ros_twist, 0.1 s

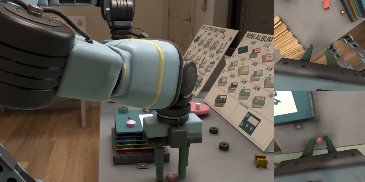R 478 -309 14, 1 -1 -100, 100 7 0, 37. L 403 97 130, 0 -1 -100, -81 -59 1, 42. Base. Camera 343 -842 348, 11 96 -27, 99 -12 0

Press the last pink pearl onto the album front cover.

right_twist: {linear: {x: 0.000, y: 0.000, z: 0.000}, angular: {x: 0.00, y: 0.00, z: 0.00}}
right_gripper: {position: 0.003}
left_twist: {linear: {x: 0.000, y: 0.000, z: 0.000}, angular: {x: 0.00, y: 0.00, z: 0.00}}
left_gripper: {position: 0.042}
cmd_vel: {linear: {x: 0.000, y: 0.000}, angular: {z: 0.00}}
